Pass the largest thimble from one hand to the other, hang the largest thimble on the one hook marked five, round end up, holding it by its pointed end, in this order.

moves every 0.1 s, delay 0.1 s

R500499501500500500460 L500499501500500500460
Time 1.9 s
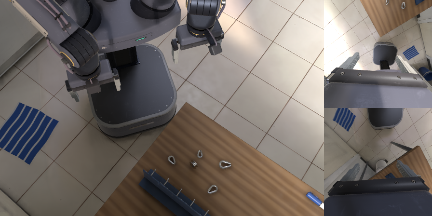C567 R452718355500600500596500529110e398627401 L522708380500600500404500471110e531624453

R503501500501503498460 L500504495500499500460
R507503498502508495460 L500512484499497500460
R513506496503514492460 L500520470499495499500
R518507494504520489460 L501528458498493499500
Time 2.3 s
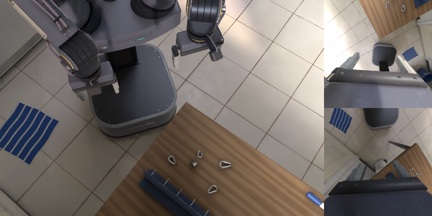C567 R454719354505600502598495521081e398627400 L523712375500600500405500468102e531625450

R521508493505522487460 L501532452498492499460
R521508493505522486460 L501532451497492499460
R520507493505522487467 L501531450497492499460
R520506492505522487500 L501531450497492499500
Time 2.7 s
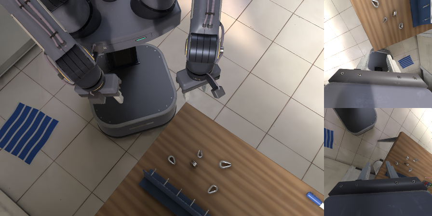C567 R463723350525597505596476488037e399629397 L523725354502600498409500457044e529631429

R522507492506523486500 L501533449497492498500
R522508491506523486500 L501533450497492498500
R522508491505524486500 L501533452497492499500
R522507491505525485500 L501534455497491499500
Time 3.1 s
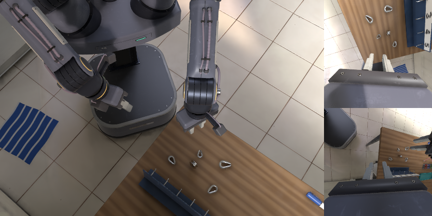C567 R472726346545590501580461454026e399631393 L524740332504600495415501447026e525645408

R522506490505524485500 L501534461497491499500
R520506491505522487500 L501530469497492499500
R516505493504518489500 L501524479498494499500
R511503495503513492500 L501517487498495499500
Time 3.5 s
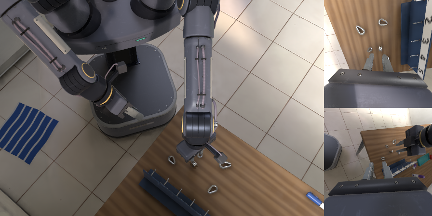C567 R482730342560579489550452427026e399634389 L524754316506600493422500437026e521663394

R506501498502507495500 L500509494
R503500500 L500503499
hold
hold
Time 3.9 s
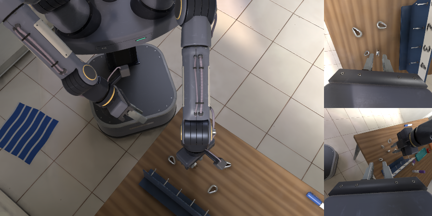C567 R484730340564576485540452422026e399636386 L524758314507599492425500434026e520668391

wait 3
R500499502 L500498502
hold
R500499502
hold
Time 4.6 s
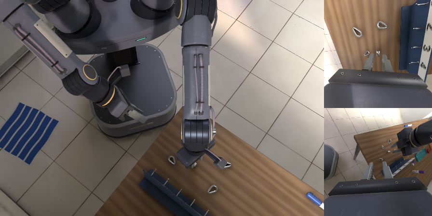C567 R484730340564576485540451422026e399636386 L524757314507599492425500434026e520668391

hold
L500509501500499500500
L500519501500498500500
R500499501 L500523501
L500521501
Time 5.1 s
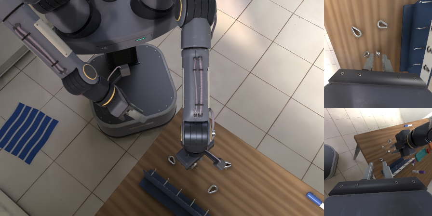C567 R484730341564576485540451422026e399636386 L524762314507599492426500433026e519670390

L500515501
L500508501
L500502501
hold
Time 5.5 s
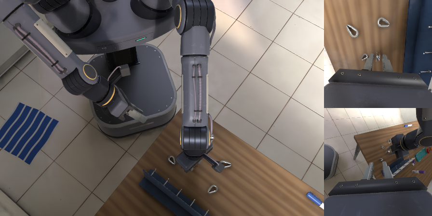C567 R484730341564576486540451422026e399636386 L524768314507599492426500433026e519674388

hold
L500499501500499500474
hold
hold
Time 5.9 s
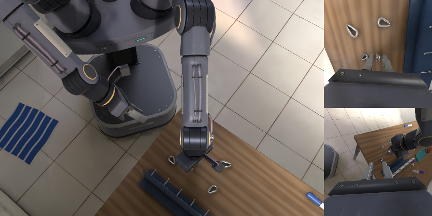C567 R484730341564576485540451422026e399636386 L524769314507599492426500433026e519674388

hold
hold
hold
hold
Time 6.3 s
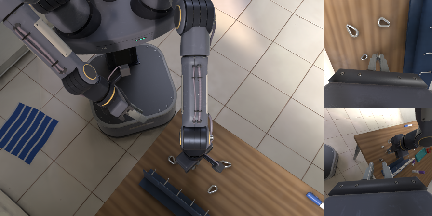C567 R484730341564576485540451422026e399636386 L524769314507599492426500432010e519674388

hold
R505502498500504498500 L499488502499498504500
R512506494502509495500 L497475502499495508500
R521510488503515491500 L496464504499491514500
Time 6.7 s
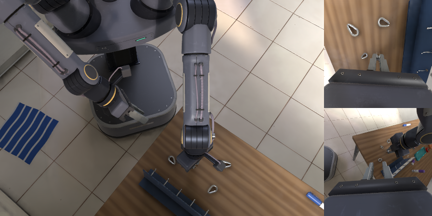C567 R486731340565574483536451421026e399636386 L524765314504600492428497431010e520673389

R528514482504521488500 L495460507498488519500
R532516480505523487500 L495466509498486522500
R532516480506524486500 L494477511498486523500
R529516480505522487500 L494484511498487522500
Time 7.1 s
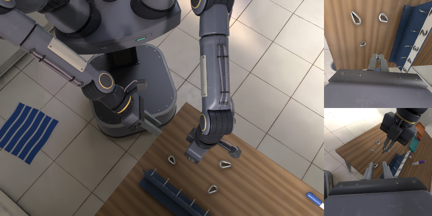C567 R498737332569565468502454411026e402646375 L522751317478597487445477419010e530664396

R526516481504520488500 L495484510498488519500
R520512485503516491500e510536478 L496486508499491515500
R512508490502511494500e509523487 L497489505499494510500
R507503496500505496500e506513493 L498493503500497505500
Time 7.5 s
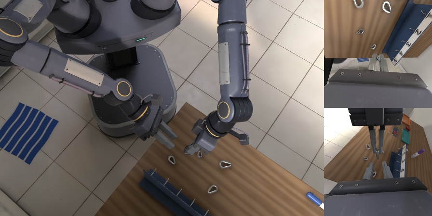C567 R508744324568557453472462412026e405663363 L520745320457588480466464413010e541661403

R502501499500502498500e502506497
Re501502499 L499500501500500500500
hold
hold
hold
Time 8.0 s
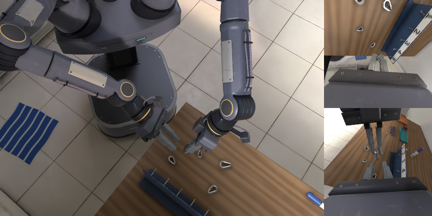C567 R509745323568556452468463413026e406666361 L520744320455587479469463413010e542660404

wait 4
R505504496
R512510492499499500500
R515513490
R513511491
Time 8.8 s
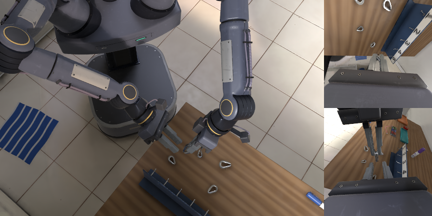C567 R512747322568555452469462413026e409669360 L519744320455587479469463413010e542660404

R509508494 L499499501
R506505497
R502501499
hold
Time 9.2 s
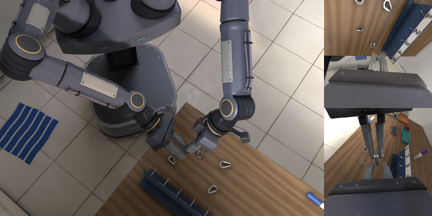C567 R516751318568555452469462413026e413673358 L519744320455587479469463413010e542660404

hold
R499499501500500500474
hold
hold
hold
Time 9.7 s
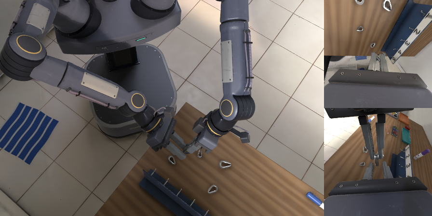C567 R516751318568555452469462413019e413673358 L519744320455587479469463413010e542660404

hold
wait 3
L499500502500500500517
hold
hold
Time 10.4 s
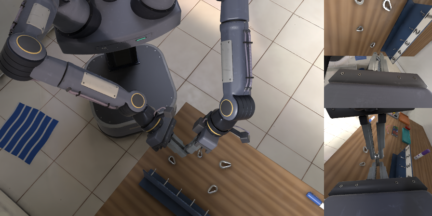C567 R516751318568555452469462413009e413673358 L519744320455587479469462413010e542660404

hold
R500499501
hold
L502494501
L505487503
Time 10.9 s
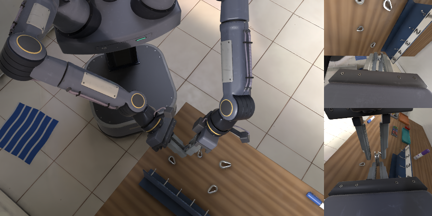C567 R516751318568555452469462413009e413673358 L519744320455587479469463413027e542660404

R494495501501502498500 L509481506
R484488500503505494500 L510477508
R470492497506509489500 L510468512
R456506493508513485500 L510456517
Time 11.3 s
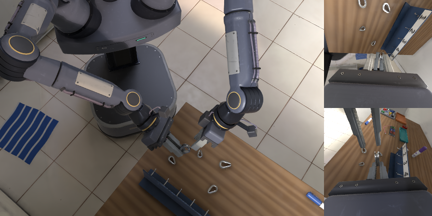C567 R512748318569553450462467413009e409673358 L523736323455587479469463413027e543656407

R454521490509515482500 L509451520
R465532487509515482500 L506453521
R481533487508513485500 L503462518
R494526489506510489500 L502472514
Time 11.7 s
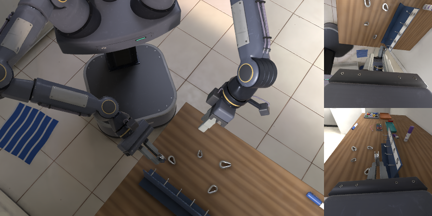C567 R495758313569544442439491421009e386696356 L527716331455587479469462413027e543646417

R500515494504507493500 L501483510
R501506498
L500498502
hold
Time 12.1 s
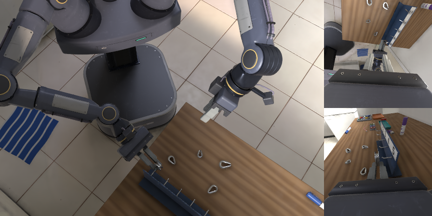C567 R495764310567541438432500426009e383712357 L527710334455587479469463413027e543642422

R500499501
R499499500501501499500
R497499498502502496500
R496500496504503494500
R495501495505504494500
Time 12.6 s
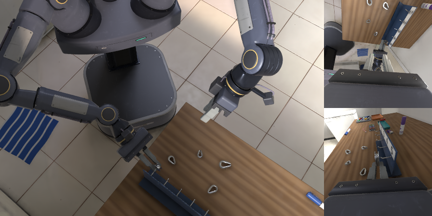C567 R494764309568540438431504428009e382714357 L527711334455587479469463413027e543642422

R496502495505503495500
R497503497504502496500
R497504499503502497500
R497504500
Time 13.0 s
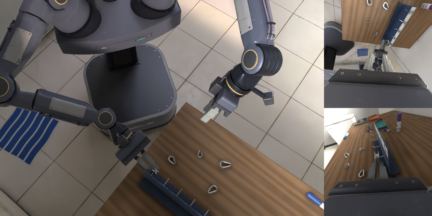C567 R493766307568539438429514431009e380718358 L527711334455587479469463413027e543642422

R499503501
hold
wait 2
R499499501500500500510
R499499501500500500507
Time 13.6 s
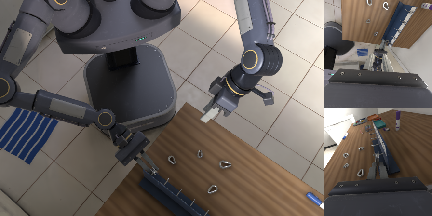C567 R492767307567539438428515432009e380720359 L527711334455587479469463413027e543642422

hold
hold
hold
hold
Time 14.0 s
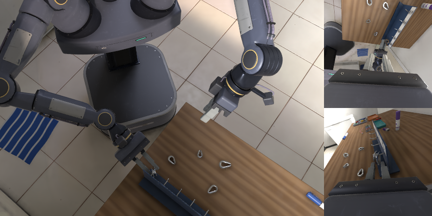C567 R492767307567539438428515432016e380720359 L527711334455587479469463413027e543642422

R497497504
R490493510
R482487517
R474480524
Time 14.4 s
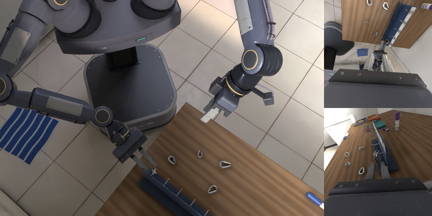C567 R489765310567540438428515432016e377719360 L527711334455587479469463413027e543642422

R471474527500500500523
R474471525
R480474520
R487480513
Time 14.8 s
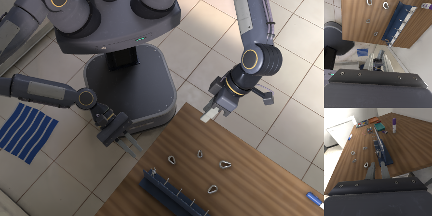C567 R478754321567539438428515432022e365710364 L527710334455587479469463413027e543642422

R493488507
hold
R500498501
hold
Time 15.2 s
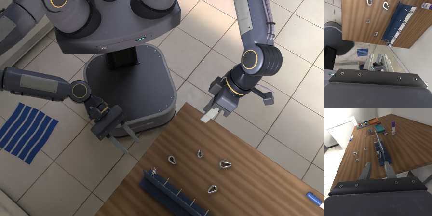C567 R475750323567540438428515432039e361705367 L527711334455587479469463413027e543642422

hold
hold
hold
hold
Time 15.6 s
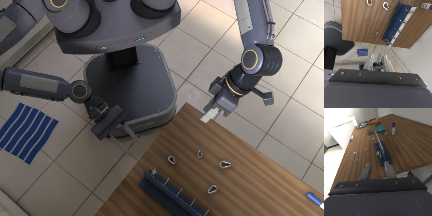C567 R475750323567540438428515432039e361705366 L527711334455587479469463413027e543642422

hold
hold
hold
hold
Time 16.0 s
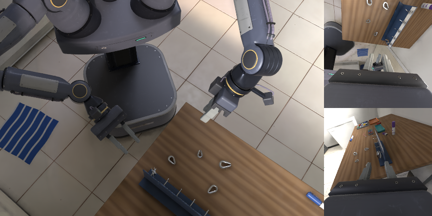C567 R476750323567540438428515432039e361705366 L527711334455587479469463413027e543642422

done
